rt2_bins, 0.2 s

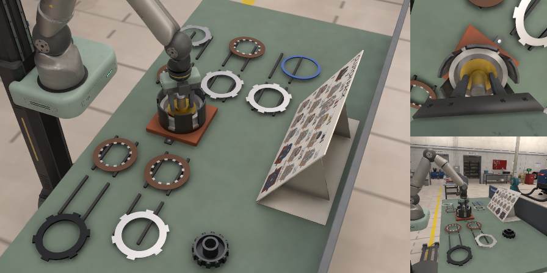R 471 1 71, 0 0 -100, 77 63 0, 48. Base. Camera 1011 -1057 1178, -28 63 -73, 92 39 -1

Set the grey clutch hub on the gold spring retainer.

0 128 128 138 128 128 128 130 128 128 128
